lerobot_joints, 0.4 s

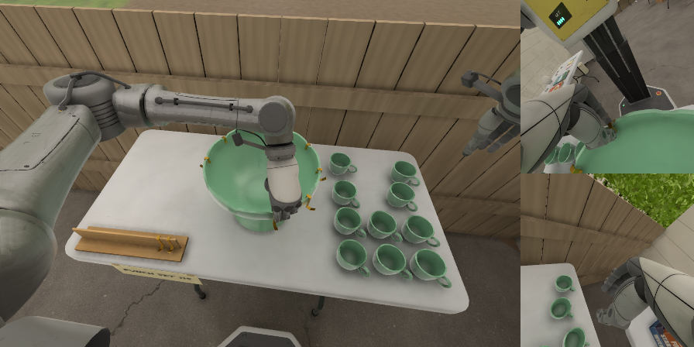R joints 66 86 -59 108 -119 88 -90, 583 -434 347, 2 2 -100, 63 -78 0, 34, tips 14 25 134, 25 76 136, 6 76 136, -11 77 131. L joints 74 36 -73 115 115 -78 -73, 422 3 226, 1 1 -100, 95 31 1, 3, tips 16 -36 134, 17 -61 136, 7 -48 68, -11 -46 60. Torso joints 774. Base. Head 7 50. Camera 132 7 728, 63 8 -77, 12 -99 0
{"right_j1.pos": 65.8, "right_j2.pos": 85.8, "right_j3.pos": -58.6, "right_j4.pos": 108.3, "right_j5.pos": -119.0, "right_j6.pos": 88.5, "right_j7.pos": -90.2, "right_grip.pos": 33, "right_thumb_x.pos": 14.4, "right_thumb_y.pos": 25.3, "right_thumb_z.pos": 134.0, "right_index_x.pos": 25.2, "right_index_y.pos": 75.6, "right_index_z.pos": 135.5, "right_middle_x.pos": 6.5, "right_middle_y.pos": 76.2, "right_middle_z.pos": 135.6, "right_ring_x.pos": -11.4, "right_ring_y.pos": 76.5, "right_ring_z.pos": 131.5, "left_j1.pos": 73.9, "left_j2.pos": 36.3, "left_j3.pos": -72.6, "left_j4.pos": 115.0, "left_j5.pos": 114.6, "left_j6.pos": -78.0, "left_j7.pos": -73.4, "left_grip.pos": 3, "left_thumb_x.pos": 16.2, "left_thumb_y.pos": -35.9, "left_thumb_z.pos": 133.9, "left_index_x.pos": 17.2, "left_index_y.pos": -61.4, "left_index_z.pos": 135.7, "left_middle_x.pos": 6.8, "left_middle_y.pos": -48.4, "left_middle_z.pos": 67.8, "left_ring_x.pos": -10.9, "left_ring_y.pos": -46.3, "left_ring_z.pos": 60.1, "t1.pos": 774.0, "forward.pos": 0.0, "left.pos": 0.0, "turn_left.pos": 0.0, "pan.pos": 6.8, "tilt.pos": 50.3}

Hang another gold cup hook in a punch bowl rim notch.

{"right_j1.pos": 65.8, "right_j2.pos": 85.8, "right_j3.pos": -58.6, "right_j4.pos": 108.3, "right_j5.pos": -119.0, "right_j6.pos": 88.5, "right_j7.pos": -90.1, "right_grip.pos": 33, "right_thumb_x.pos": 14.6, "right_thumb_y.pos": 24.7, "right_thumb_z.pos": 134.1, "right_index_x.pos": 25.2, "right_index_y.pos": 75.6, "right_index_z.pos": 135.5, "right_middle_x.pos": 6.2, "right_middle_y.pos": 75.8, "right_middle_z.pos": 135.8, "right_ring_x.pos": -11.4, "right_ring_y.pos": 77.2, "right_ring_z.pos": 131.4, "left_j1.pos": 74.7, "left_j2.pos": 36.9, "left_j3.pos": -71.5, "left_j4.pos": 115.6, "left_j5.pos": 115.9, "left_j6.pos": -78.6, "left_j7.pos": -72.8, "left_grip.pos": 7, "left_thumb_x.pos": 15.0, "left_thumb_y.pos": -31.9, "left_thumb_z.pos": 134.1, "left_index_x.pos": 16.3, "left_index_y.pos": -65.9, "left_index_z.pos": 135.8, "left_middle_x.pos": 6.7, "left_middle_y.pos": -47.8, "left_middle_z.pos": 68.0, "left_ring_x.pos": -10.9, "left_ring_y.pos": -45.7, "left_ring_z.pos": 60.4, "t1.pos": 774.0, "forward.pos": 0.0, "left.pos": 0.0, "turn_left.pos": 0.0, "pan.pos": 6.8, "tilt.pos": 50.3}
